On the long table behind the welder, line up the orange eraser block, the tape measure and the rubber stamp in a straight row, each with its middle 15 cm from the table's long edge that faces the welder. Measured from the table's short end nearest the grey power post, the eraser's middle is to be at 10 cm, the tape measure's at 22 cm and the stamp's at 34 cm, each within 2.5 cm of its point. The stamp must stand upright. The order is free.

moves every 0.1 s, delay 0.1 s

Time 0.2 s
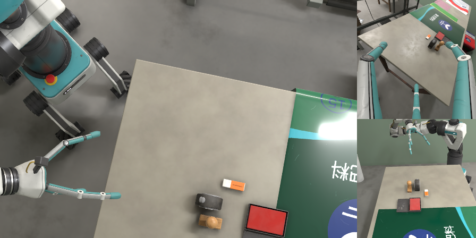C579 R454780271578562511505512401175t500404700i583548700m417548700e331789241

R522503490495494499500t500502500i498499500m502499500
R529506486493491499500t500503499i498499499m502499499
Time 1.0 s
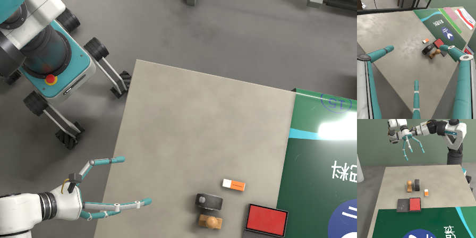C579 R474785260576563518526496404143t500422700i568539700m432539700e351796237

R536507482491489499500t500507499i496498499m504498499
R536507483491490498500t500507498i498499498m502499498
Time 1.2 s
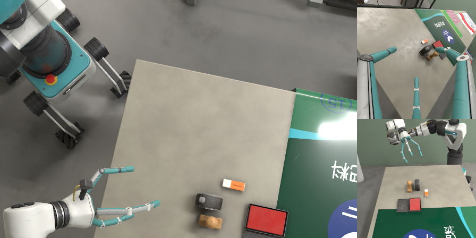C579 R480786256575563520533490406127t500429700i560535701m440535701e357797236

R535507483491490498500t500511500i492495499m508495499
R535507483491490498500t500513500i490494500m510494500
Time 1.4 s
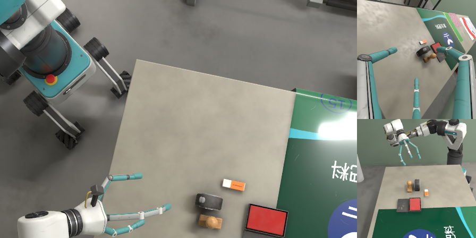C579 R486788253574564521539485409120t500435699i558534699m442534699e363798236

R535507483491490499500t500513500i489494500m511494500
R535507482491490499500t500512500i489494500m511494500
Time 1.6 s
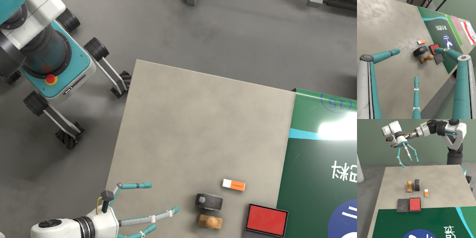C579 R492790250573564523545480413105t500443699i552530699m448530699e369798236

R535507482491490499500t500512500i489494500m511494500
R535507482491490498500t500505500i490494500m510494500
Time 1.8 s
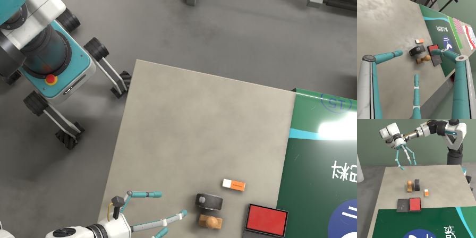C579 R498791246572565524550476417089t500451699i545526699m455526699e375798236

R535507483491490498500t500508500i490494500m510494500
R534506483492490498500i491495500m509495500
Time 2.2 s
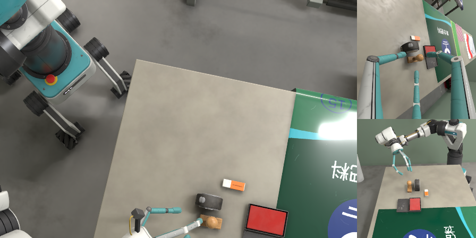C579 R511794239569567527560467427064t500460699i533519699m467519699e387796237

R515502493495496499500t500505500i497498500m503498500
R507500497t500510498i486492497m514492497
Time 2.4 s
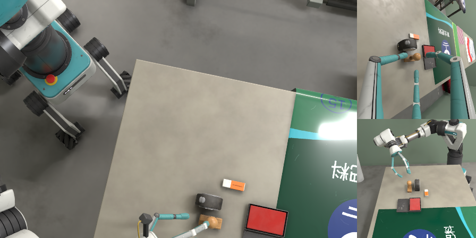C579 R515795237568567528563464431059t500465699i531518699m469518699e392795237

R502499500t500520495i474486493m526486493
Rt500499501i501501501m499501501
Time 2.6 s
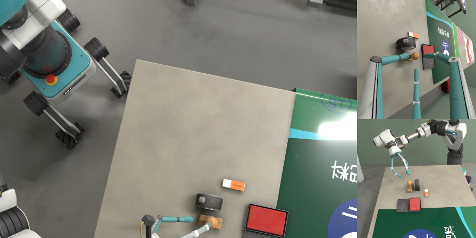C579 R516795237569568527563463432042t500471698i523513698m477513698e393794238

Rm489506503
Rt500488503
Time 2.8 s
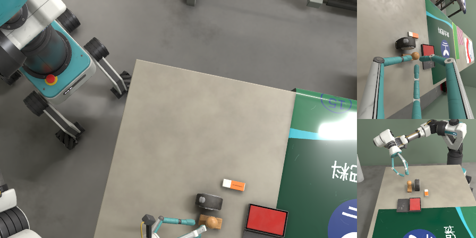C579 R516795237569568527563463432034t500474698i519511698m481511698e393794238

hold
Ri502501500
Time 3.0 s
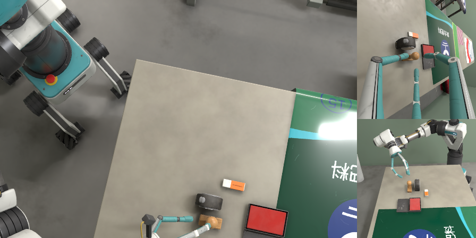C579 R516795237569568527563463432052t500467700i528516700m472516699e393794238

R500497502
hold
hold
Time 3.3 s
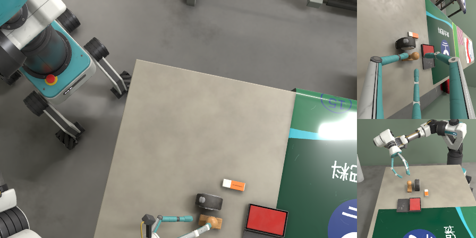C579 R516795237569567527563463432054t500467700i529517700m471516699e393794238

hold
R500499502
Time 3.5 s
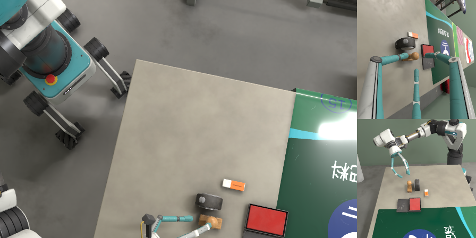C579 R516795237569567527563463432054t500467700i529517700m471516699e393794238

R503503503
R506508504500499501500
R512515505
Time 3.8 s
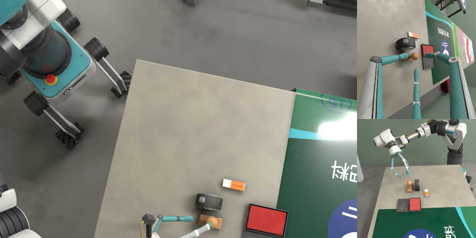C579 R516795237569567527563463432054t500467700i529517700m471516699e393794238

R517519507t500501500i499499500
R518520508t500505499i494496499m506497499
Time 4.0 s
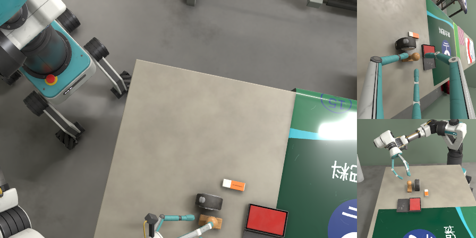C579 R518798237568568528564463432054t500467700i529517700m471516699e395795238

R516517508t500503500i498499500m502499500
R512513507t500504500i496498500m504498500
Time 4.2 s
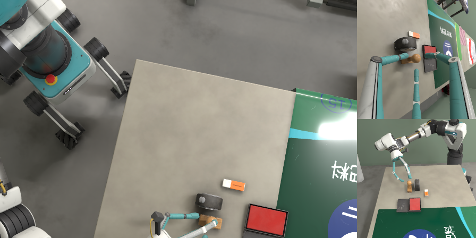C579 R521802239568568528564464433051t500468699i527516700m472516699e397796239

R509509506t500504499i495497499m504498499
Rt500502500i498499500m501499500
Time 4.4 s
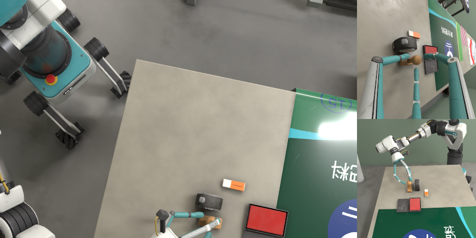C579 R524805240568568528564464433046t500470699i526515699m474515699e398797240

Rt500503499i496498499m504498499
Rt500499501i502501501m499500501
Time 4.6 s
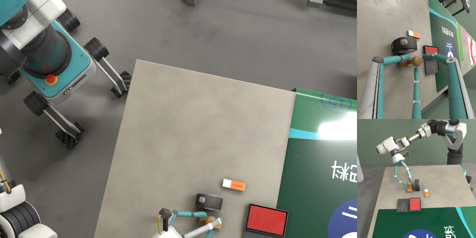C579 R525806240568568528564464433040t500473699i522513699m477513698e399798240

Rt500504501i497498501m503498501
R500499501t500508501i497498501
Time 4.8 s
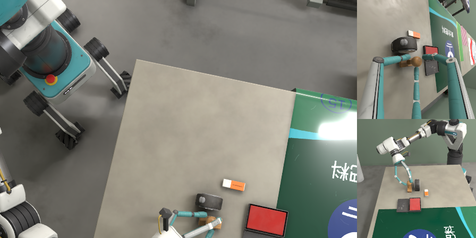C579 R525806240568568528564463433040t500473699i522513699m477513699e399798240

Rt500505500i495497500m504498500
Rt500505500i495497500m505498500
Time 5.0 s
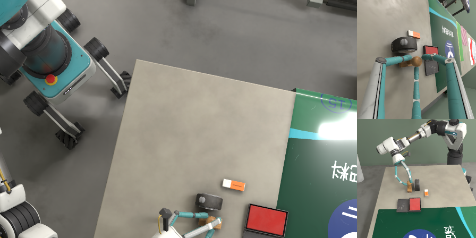C579 R525806240568568528564463432032t500479700i520511700m479512700e399798240

Rm504498500
Rt500506498i493496497m506497498
Rt500510496i487493494m512493495
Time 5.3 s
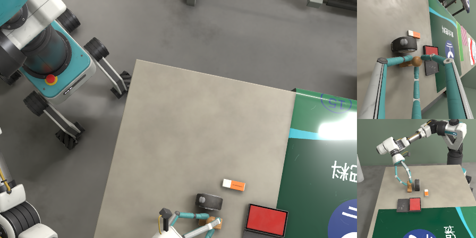C579 R525806240568568528564463432028t500481700i518510700m481511700e399798240

Rt500512496i485491494m515491494
R500494502t500512496i484491494m516491494
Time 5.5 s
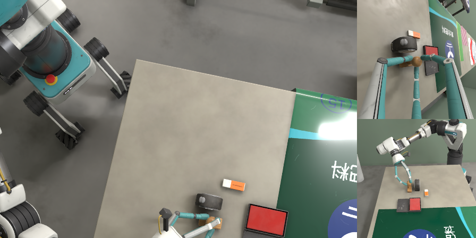C579 R525806240568568528564463432026t500482699i517510699m482511699e399798240

R500486502t500512496i484491494m517490494
R500480502
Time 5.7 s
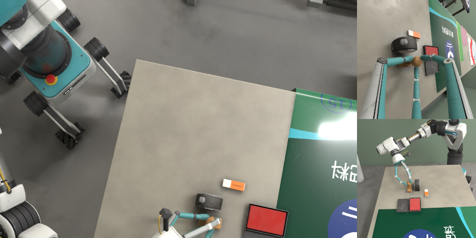C579 R525806240568568528564464432025t500482699i517509699m482510699e399798240

R500477501i483491494
R500482501
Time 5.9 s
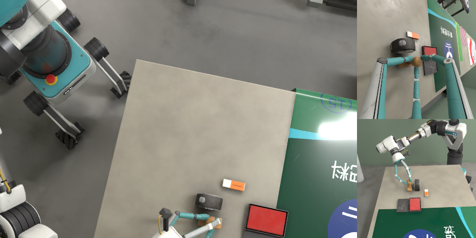C579 R525803240568568528564464432025t500483699i517509699m482510699e400796240

R500489501
hold
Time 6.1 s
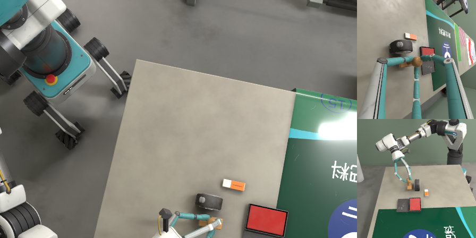C579 R525800240568568528564464432025t500483698i516510699m482510699e400794240

hold
hold
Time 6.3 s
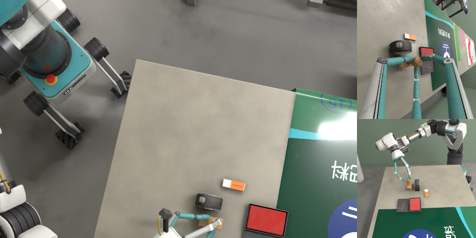C579 R525799240568568528564464432025t500483698i516510699m482510699e401793240

R500490502
R500481503
R501465506
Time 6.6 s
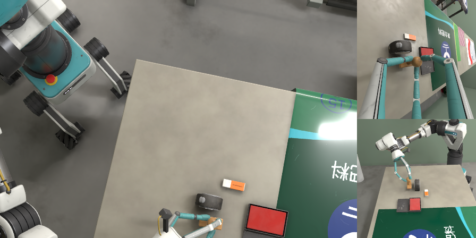C579 R525798240568568528564464432025t500483698i516510699m482510699e401793240

R503455512
R508451524
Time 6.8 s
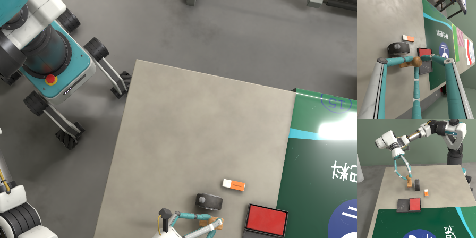C579 R525793241568568528564464433025t500483698i516510699m482510699e402790240

R512456537
R517468550500501500500
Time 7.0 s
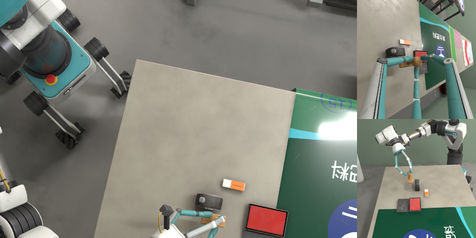C579 R526785244568568528564464432025t500483698i516510699m482510699e405785240

R519481557
R520491561500501500500
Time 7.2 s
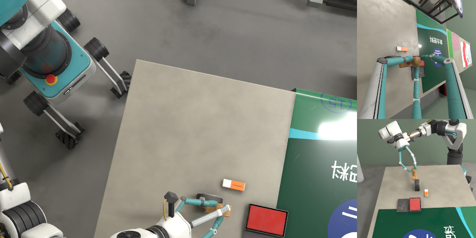C579 R529778251568568527564463432025t500483698i516510699m482510699e408781241

R521496562500501500500e524502513
R521498562e525503515
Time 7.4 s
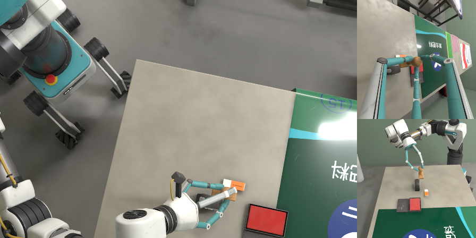C579 R533777262568568527563464432025t500483698i516510699m482510699e412780243

R521499563500501500500e526502517
R520498562i483492494m518490493
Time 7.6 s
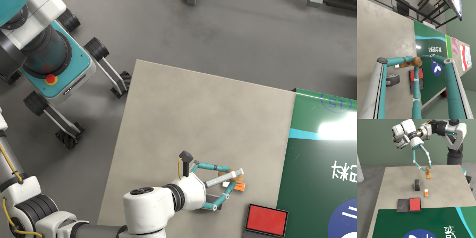C579 R537776273568568526563464431025t500483698i516510699m482510699e417780245

R520499562500501499500
R520509559
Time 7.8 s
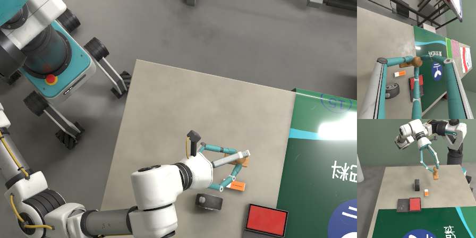C579 R541776283568568526563464431025t500483698i516510699m482511699e422779248

R518520554
R513536540500501500500t500507499i489494497m513494496
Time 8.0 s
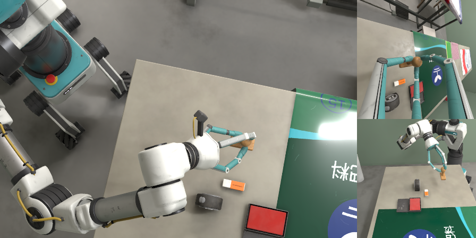C579 R545777294569568525562463431025t500483698i516510699m482511699e426779252

R508547525
R503552512t500507498
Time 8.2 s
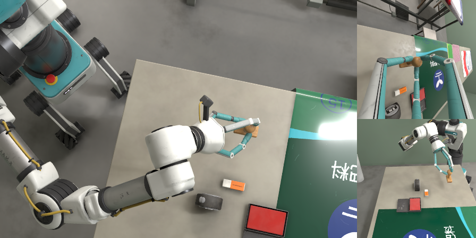C579 R548782302569568525562463430025t500483699i516510699m482511699e429781254

R500547505i488495496
R499536502e493529500
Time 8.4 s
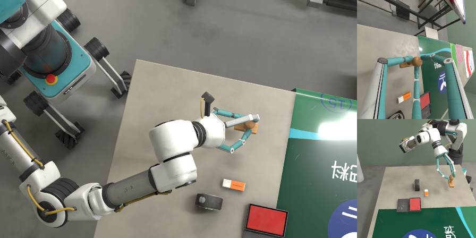C579 R549792304569568525561463430026t500482699i517510699m482511699e428787254

R500527501
R500520501
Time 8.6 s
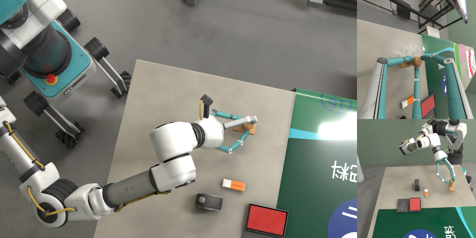C579 R548800305569568525561463430026t500483699i517510699m482511699e427792254

R500515501
hold
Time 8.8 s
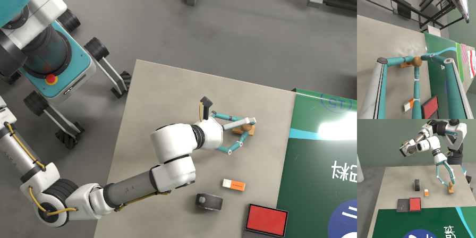C579 R549804305569568525561463430026t500483699i517510699m482511699e426795254

R500503501
hold
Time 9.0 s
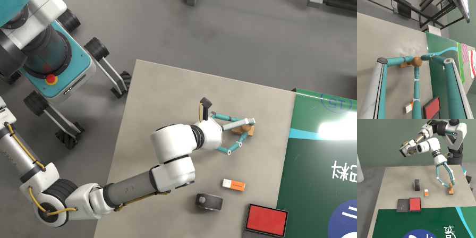C579 R549806305569568525561463430026t500483699i517510699m482511699e426796254

hold
R500500501t500505499i490496497m509494497
R500501501t500502499i497499499m503498499
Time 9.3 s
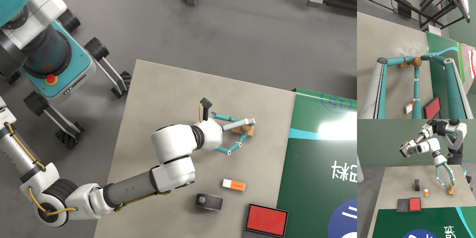C579 R549806305569568525561463430026t500483699i517510699m482511699e426796254

Rt500499500i501500500m500501500
Rt500499500i501501500m499501500
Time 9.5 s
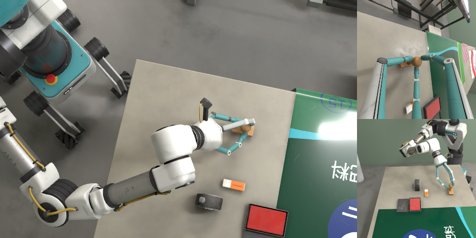C579 R549806305569568525561463430027t500482699i517510699m481511699e426796254

Rt500498500i501501500m499501500
R499498501t500498500i502501500m498501500
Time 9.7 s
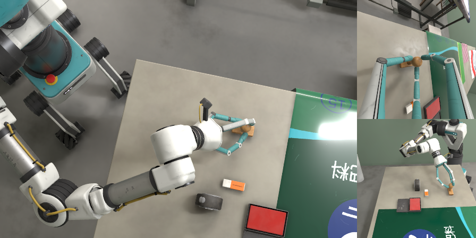C579 R549806305569568525561463430030t500481699i519511699m481512699e426797254

R495494500t500494500i505503500m495502500
R489487497t500488500i509505500m490505500
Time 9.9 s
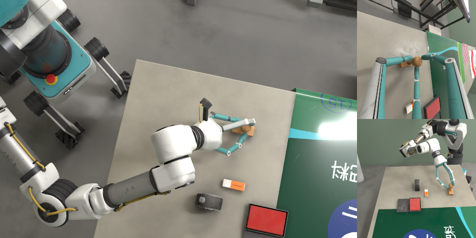C579 R548806305569568525561463430032t500479699i520512699m480513699e426797254

R479478491t500489500i508505500m492504500
R472473484t500498500i501500500m499500500
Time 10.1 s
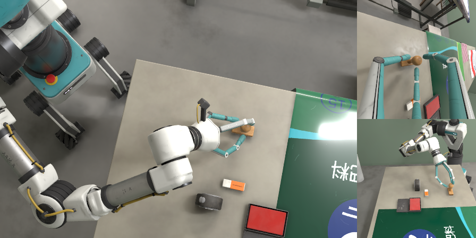C579 R546804304569568525561463430047t500471699i525515700m473516699e425796253

R471476479502504501500t500497500i503501500m498501500
R474482478504509501500t500496500i503502500m498501500
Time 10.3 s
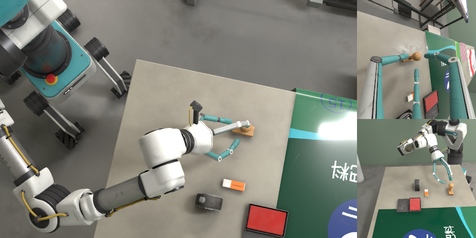C579 R541799301569568525561463430049t500470699i527515700m473516699e422794251

R479490478506514501500
R481494477507517501500m498501500
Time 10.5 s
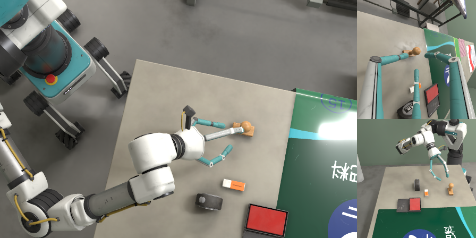C579 R536797296570568522557466425055t500466699i529517700m471517699e418793248

R482497474508519502500t500498500i502501500m498501500
R481499471508520502500t500497500i503501500m497501500
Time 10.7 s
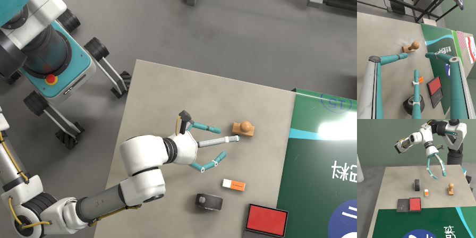C579 R533796292572567518548470418057t500465699i530518700m470518699e414793246

R481499469508520502500m498501500
R480500468508519501500t500497500i503501500m497501500
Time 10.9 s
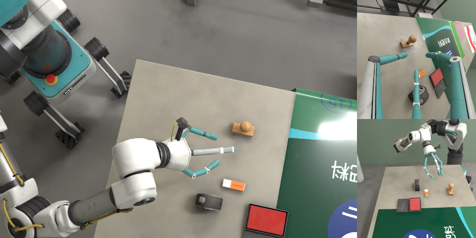C579 R530796286573567512538475411061t500463699i532518699m468518699e410793244

R480499468508519501500m498501500e478506492
R480499468508519502500t500498500i502501500m498502500
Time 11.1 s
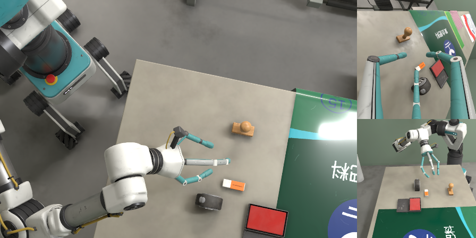C579 R526796280574567507527480406064t500461699i533519699m467519699e406793242

R481499468508520502500i501501500
R482499468508520502500t500498500i502502500m498501500
